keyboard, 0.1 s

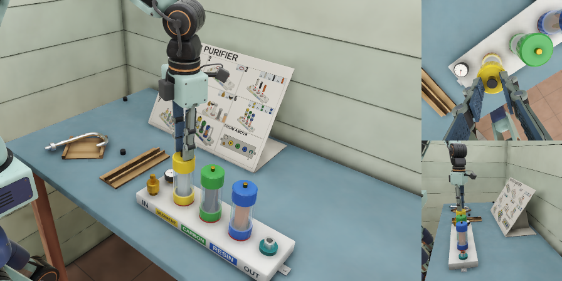R -41 443 697, 0 100 0, 52 0 -86, 29. Base. Camera 1471, 2 52 85, 100 -4 0

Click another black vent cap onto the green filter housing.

> a3 r9 w4
